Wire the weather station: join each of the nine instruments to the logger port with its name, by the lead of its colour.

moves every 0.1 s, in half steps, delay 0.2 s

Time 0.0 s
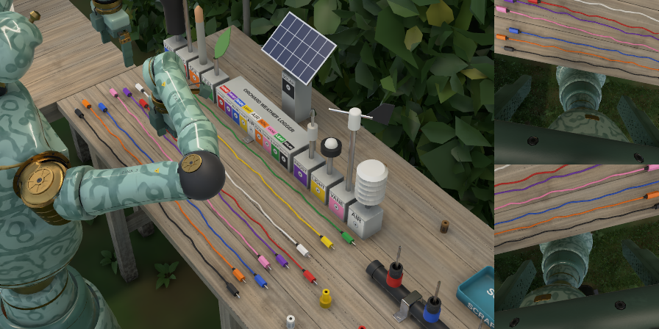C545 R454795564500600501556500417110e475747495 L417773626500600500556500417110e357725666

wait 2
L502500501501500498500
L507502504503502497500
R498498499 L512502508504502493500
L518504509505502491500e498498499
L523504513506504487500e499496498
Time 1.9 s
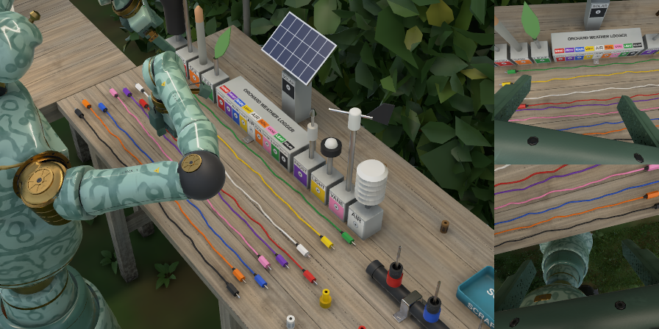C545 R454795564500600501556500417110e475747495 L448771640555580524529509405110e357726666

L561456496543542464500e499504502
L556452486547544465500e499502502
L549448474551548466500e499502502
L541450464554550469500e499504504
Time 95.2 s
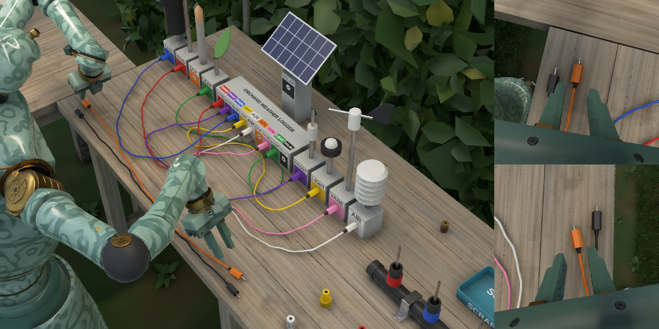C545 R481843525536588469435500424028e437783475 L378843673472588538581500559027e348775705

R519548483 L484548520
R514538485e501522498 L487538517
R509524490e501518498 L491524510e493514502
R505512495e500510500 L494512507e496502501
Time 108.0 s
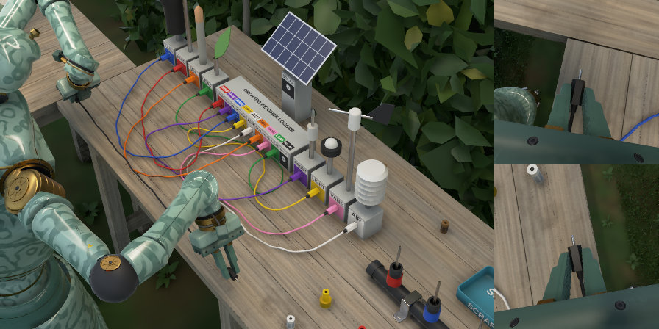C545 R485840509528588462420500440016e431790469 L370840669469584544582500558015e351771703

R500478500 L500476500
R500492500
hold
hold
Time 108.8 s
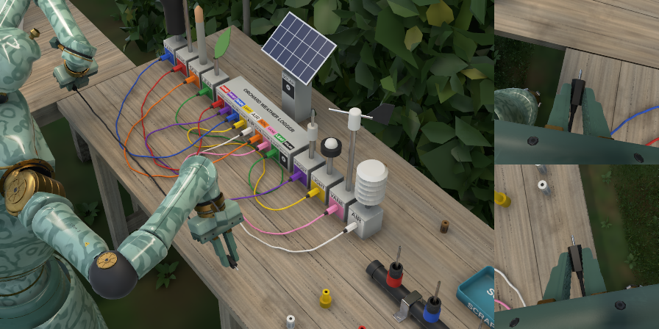C545 R485831509528588462420499441016e431787469 L370832669468584544581500558015e348764701

B513463482
B517453477
B518447474
B518445474
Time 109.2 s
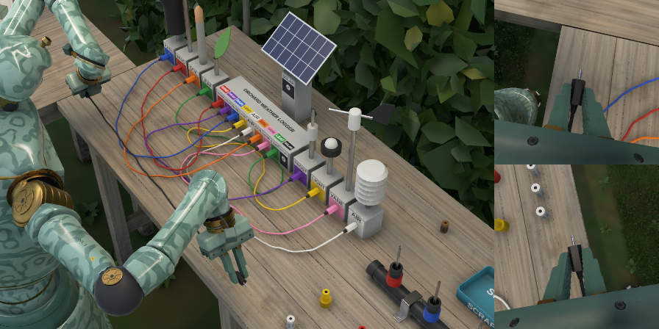C545 R492831494526588461417499444016e435787459 L384832659470584545584500555015e359764694

B518448475
B516455478
B512466483
B507479490
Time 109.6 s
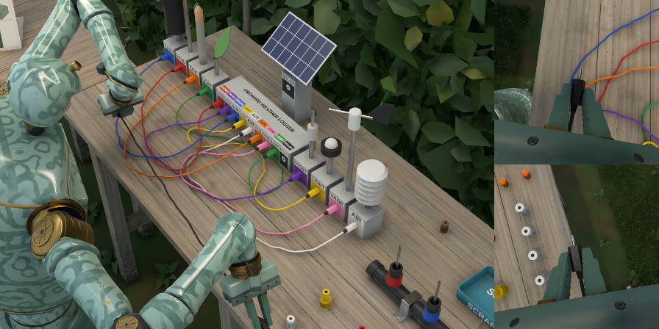C545 R503832464523588459413500451016e444787434 L409832637474584548588500548015e387764674

hold
hold
hold
hold
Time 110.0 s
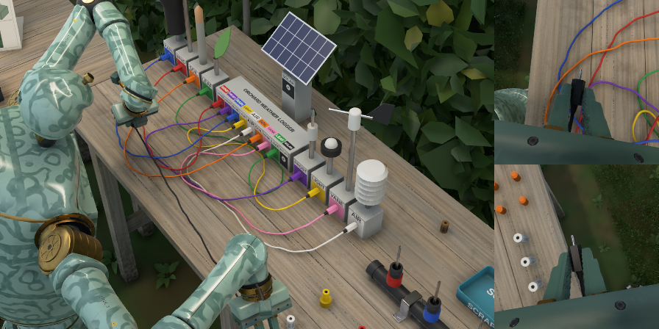C545 R507832454522588459412499453016e448787422 L416832629475584548589500546015e399764664

hold
hold
L498500501
hold
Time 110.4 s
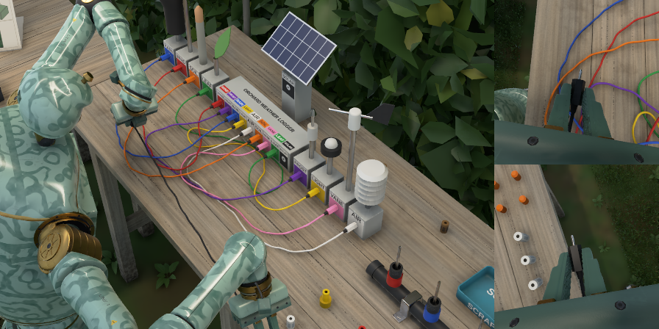C545 R506832455522588458412499453016e447787423 L416832630475584548589500546015e398764665

hold
hold
R500500516500494500500 L506498502500504500500
R500502537500488500500 L516496502500510500500
R501506565500478500500 L528496504500520500500
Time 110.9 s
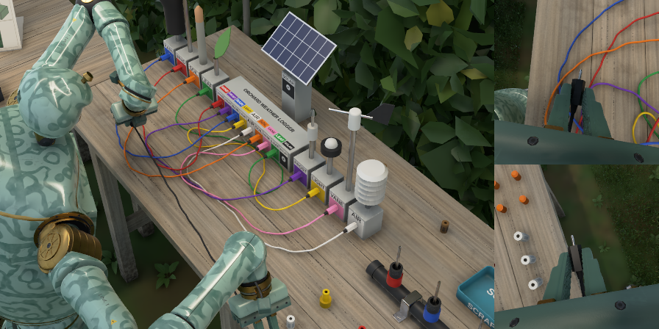C545 R506832455522588458412499452016e447787423 L416832630475584548589500545015e398764665

R502508590500470500500 L540494505500526500500
R502508604502464501500 L546494507501530498500
R501510610502462501500 L548494505501532498500
R500510612502462499500 L548492505501532498500
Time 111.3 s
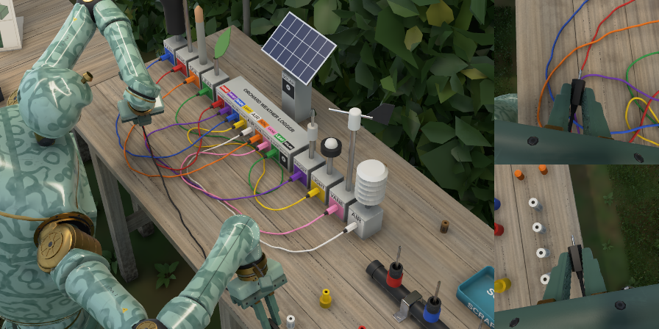C545 R507833471529588462422499437016e454784428 L423831631482584552595501531015e400761663

R500510612502462499500 L548492505500532500500
R500510612502460501500 L548492505498532499500
R501510615502460501500 L548494505499532498500
R501510615502462501500 L549494503501532498500
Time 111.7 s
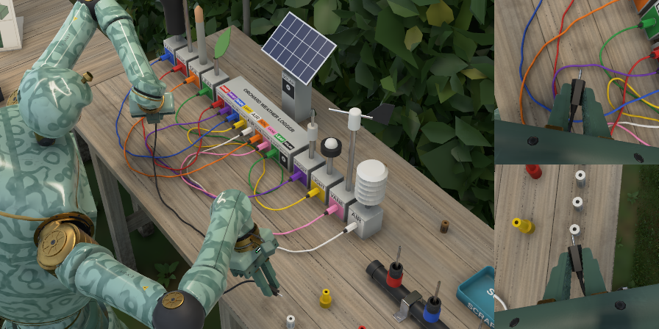C545 R507836495539588472443499418016e465780440 L434829632495584554600501507015e401758660

R500510614502462499500 L549492503500532500500
R500510612502462499500 L549492503500532500500
R500508614500460500500 L549492503501532498500
R500508614500460500500 L549492503501532498500
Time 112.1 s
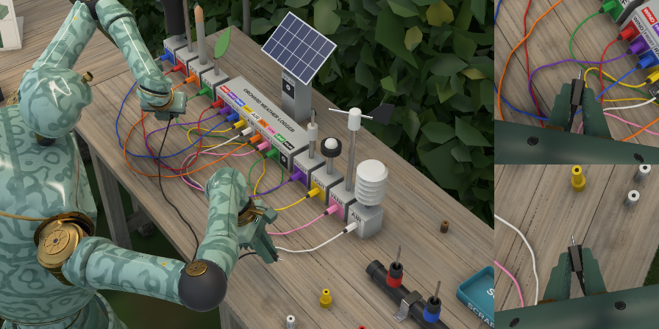C545 R508838520545588485469500405016e474779455 L445828632508584553599501483015e401757659

R499510616502462499500 L547494503499532498500
R500510614502462499500 L547494503498532499500
R500508614502460501500 L547492503500532500500
R500508614502460501500 L547492503501532498500
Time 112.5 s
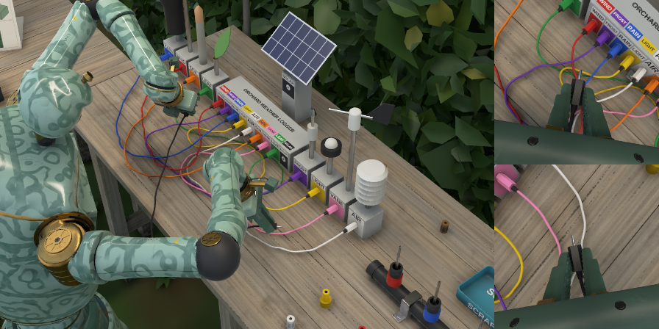C545 R508841545547588498497499400016e481780473 L456827633521584549591500460015e401757659

R500510614501462498500 L548492501501532498500
R499508616501462498500 L548492501501532498500
R498508613502460499500 L547492503499530498500
R498508612502460499500 L547494503498530499500
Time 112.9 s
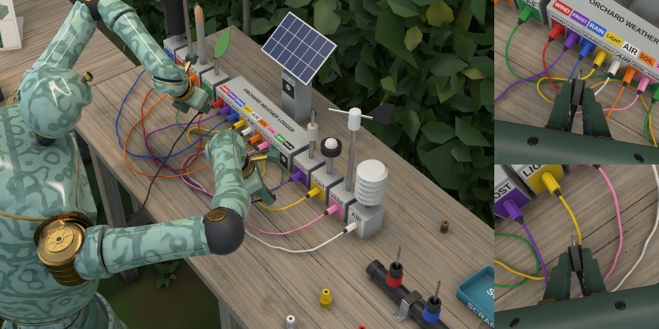C545 R507843570545588511525499403016e483782490 L467825633533584543579501439015e401758660

R499510608502464499500 L546494500500530500500
R503514594502470499500 L543502504501526498500
R508518575501476498500 L538508506501520498500
R512516547501486498500 L525512507500512500500
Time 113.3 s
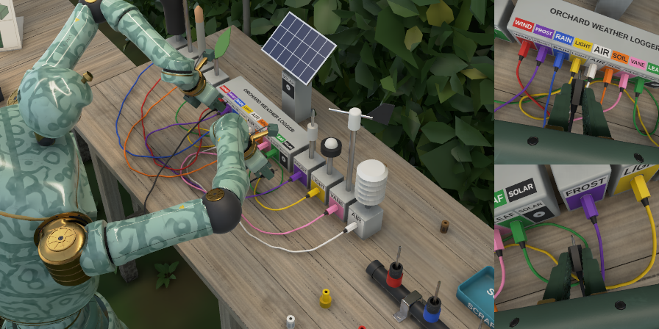C545 R507846594540588524551500414016e481787507 L477825634541584534563500423015e401761661

R510512524502494499500 L515512506
R506506508
hold
hold
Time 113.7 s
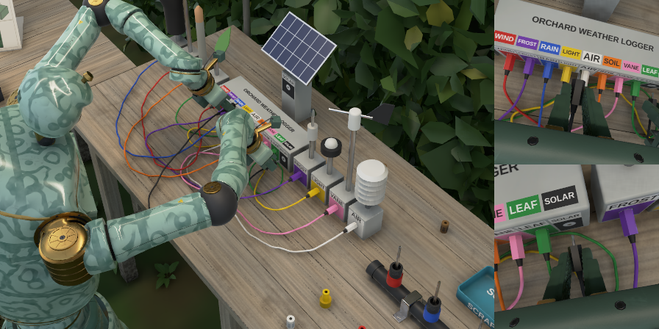C545 R509850603539588528558500419016e478791516 L483827636544584531557500418015e403764662

hold
hold
hold
R501498498
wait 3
R505500505500498500500
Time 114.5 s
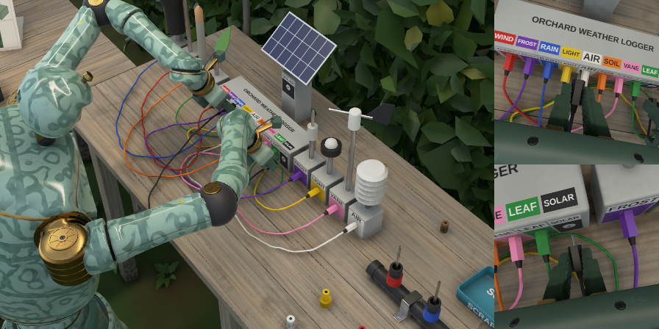C545 R509850603539588528558500419016e478791516 L483827636544584531558500418015e403764662

R510504509498496499500
R510504509
R510500509
R510498509
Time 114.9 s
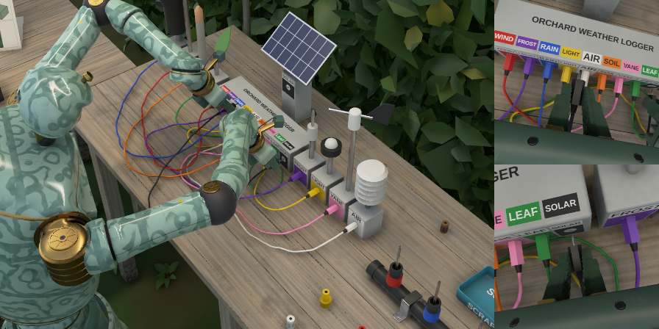C545 R511850604538588528560499420016e478792518 L483827636544584531558500418015e403764662

R508498508
R507498504
hold
L500500500
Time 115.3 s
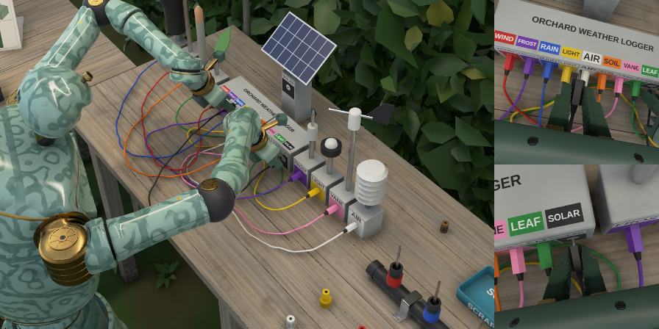C545 R513850606538588527560499420016e477793520 L482827635544584531558500418015e403764662

hold
R505498504
R512498508
R519498514
R522498517
R526498518
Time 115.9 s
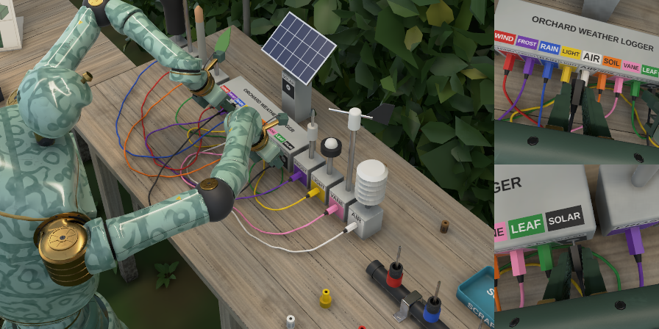C545 R514850606538588527560499420016e476793521 L482827635544584531558500418015e403764662

R523498515
R520498512
R509498505
R497498495e513504477
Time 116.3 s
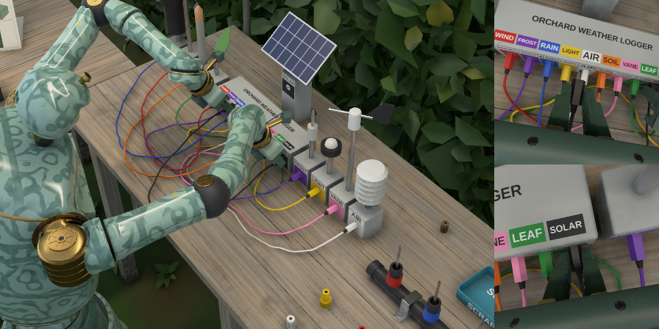C545 R515850607536589526559500419016e475794524 L482827635544584531558500418015e403764662

R495498495
hold
hold
hold
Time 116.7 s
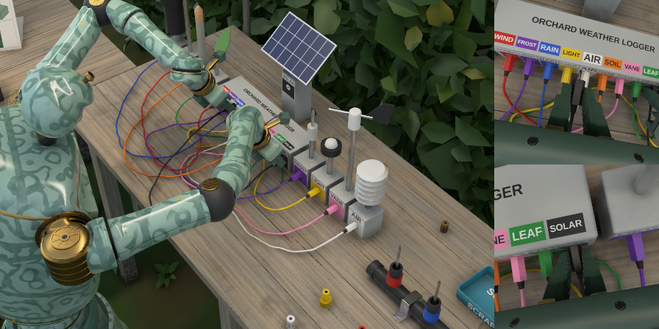C545 R515850607539588528560499420016e477794521 L483828636544584531558500418015e403764662

R495496496500500500512
hold
hold
hold
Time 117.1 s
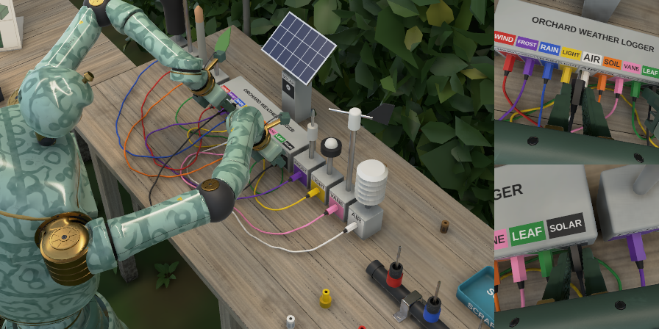C545 R514851607538588528560499420028e477794521 L483827636544584531558500418015e403764662

R500498500
R495488496
R488476490 L502498501
R484464481500504500500 L513498506
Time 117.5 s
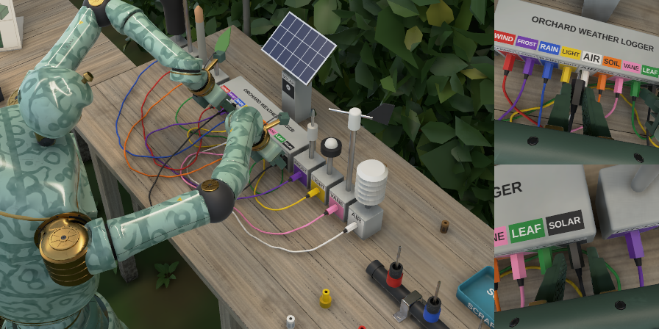C545 R514850606538588528560499420028e477794521 L483827636544584531558500418015e403764662

R485458473499510502500 L530498512
R487460463500516500500 L555498526501500498500
R491468458500522500500 L575498535
R494474453500526500500 L585500538
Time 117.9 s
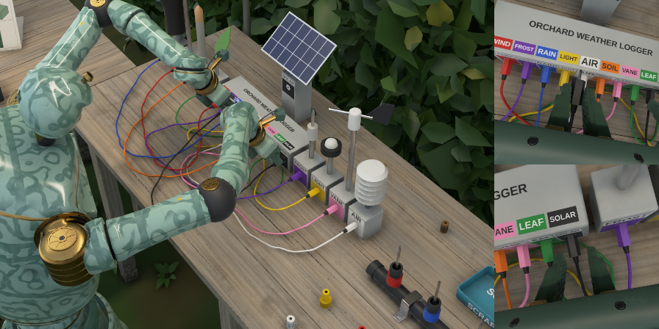C545 R511843603539588526557499418028e478789517 L486827637544584531558500418015e405765661

R496476453500526500500 L589500539
R496480462500522500500 L579502536
R497486472499516502500 L564506532
R498492485499510502500 L539508523
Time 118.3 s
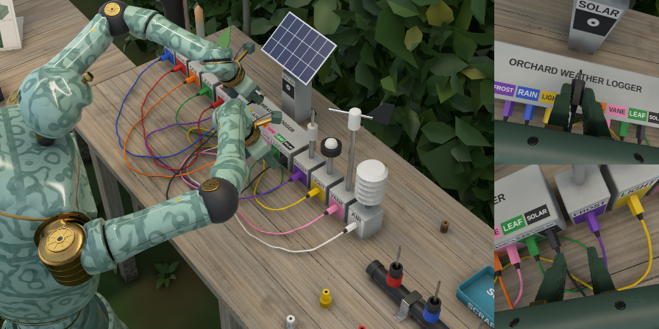C545 R510837593544588520541500409028e479782510 L504828645544585531558500418015e414769656

R498496493 L522506512
L509502505
hold
hold
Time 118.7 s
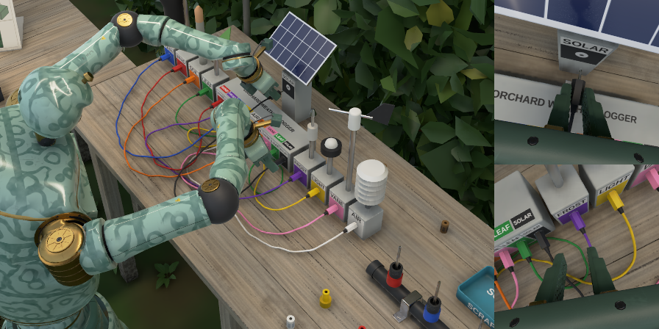C545 R510835589544588516534500406028e480780508 L514830650544584531557500418015e420773652

hold
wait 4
L504496509
L510494517
R498500499 L510496515
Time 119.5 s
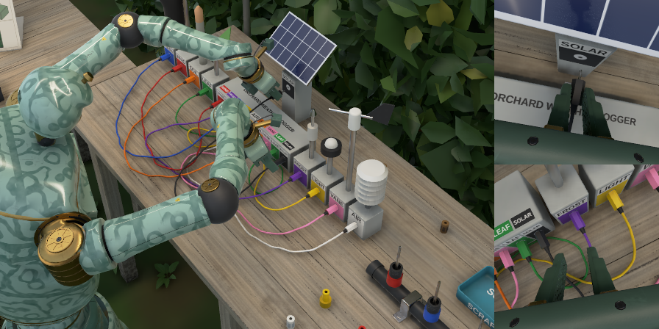C545 R510835589544588516534500406028e480780509 L514830650544584531557500418015e420774652

L510498509
L510498507
L509498507
L505498505501502498500
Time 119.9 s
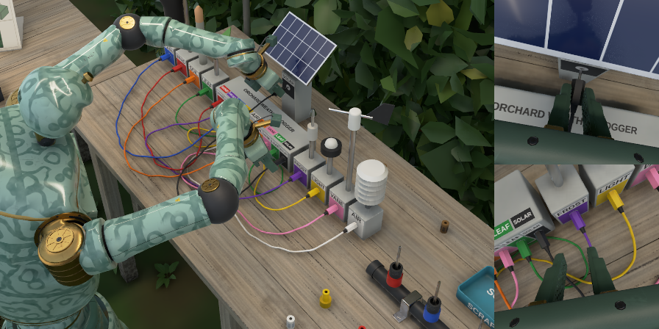C545 R510835589544588516534500406028e480780509 L517829653544584531557500418015e421775651

hold
hold
L510498509
L519498516
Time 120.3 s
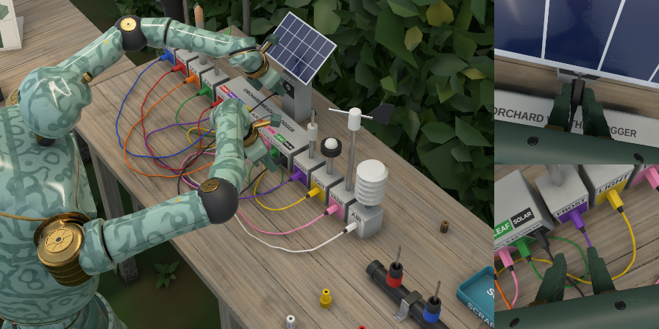C545 R509835589544588516534500406028e480780509 L518829654545584530557499418015e422776650

L522498517
L524498519
L519498516
L517498515
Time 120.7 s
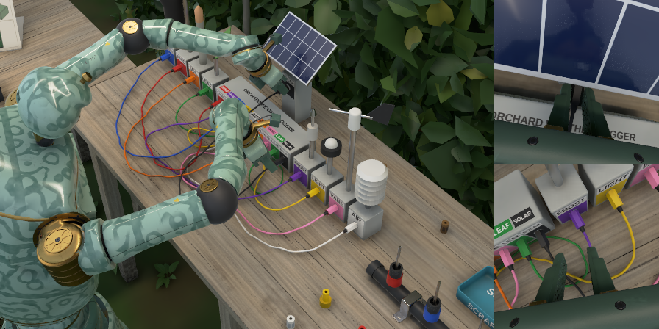C545 R509835589544588516534500406028e480780508 L520829655544585530557499418015e424777648

L506498508
L494498498
L493498496503500497500
hold
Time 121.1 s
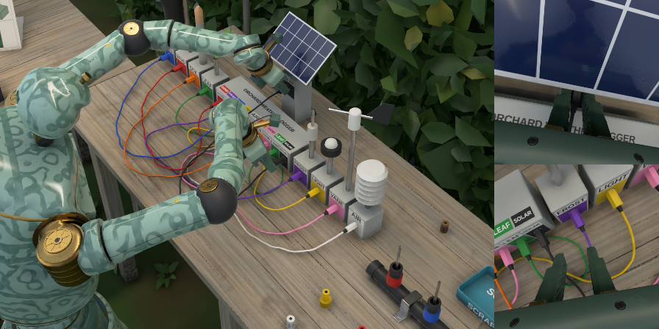C545 R509835589544588516534500406028e480780508 L520829655544585530557500418015e424777648

hold
hold
L495496496500500500512
hold
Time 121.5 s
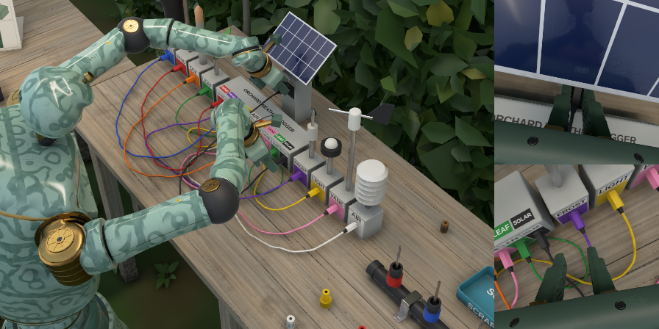C545 R510835589544588516534500406028e480780509 L520829655545584531557500418015e423776649

hold
R498498499
L498500499
L493490496
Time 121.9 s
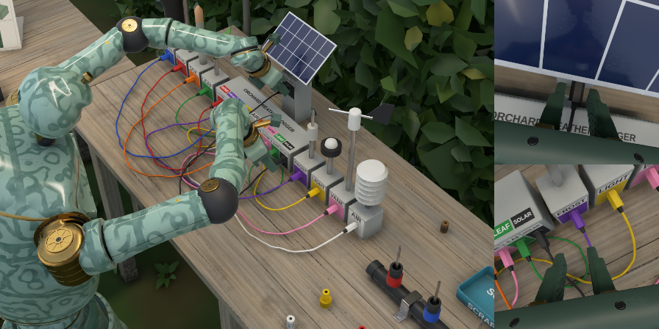C545 R509835589544588516534500406028e480780509 L519829655545584531557500418027e423776649

L486478492
R495496496 L472466482
R491492493 L455462475
R486486490 L436470468
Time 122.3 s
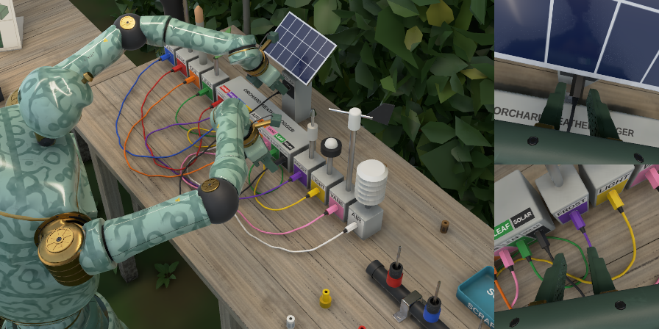C545 R509835589544588516534500406028e480780509 L517826653545584531557500418027e422774650

R480484488 L421480462
R479482486 L414488459
R478480483 L412492459
R478480483 L410494458
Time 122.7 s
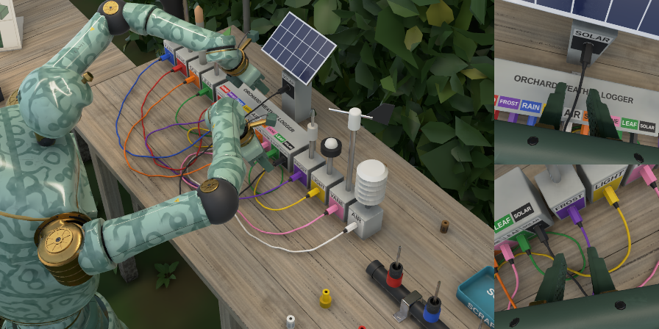C545 R506833587544588516534500406028e480778506 L502821646545583531557500418027e412766656

R476480483 L410492458
R476480483 L410492458
R478480483 L410494458
R480482484 L413494461
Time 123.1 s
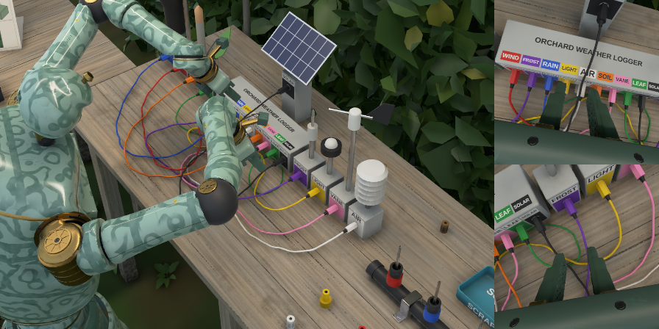C545 R501829583544588516534500406028e480775503 L483819638546583531557500418027e401761662

R481482484 L421494464
R484486489 L440496471
R490492493 L460498481
R495496496 L480498490
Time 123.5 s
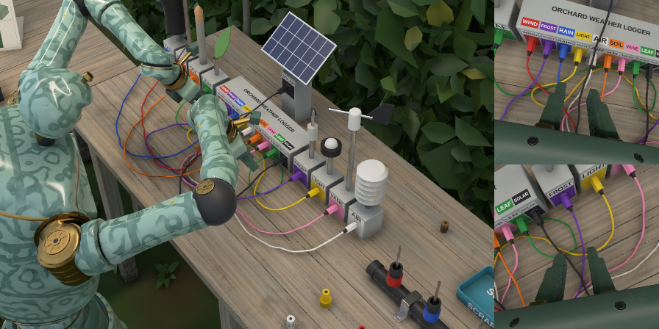C545 R497825580545588516534500406028e479771500 L466818630546583532557500418027e392758664

hold
hold
L498500499
hold
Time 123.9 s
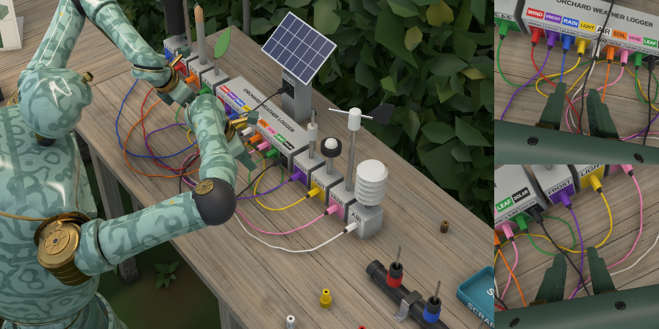C545 R496824580544588516534500406028e479771499 L462818628545584531557500418027e391757665

hold
hold
hold
hold
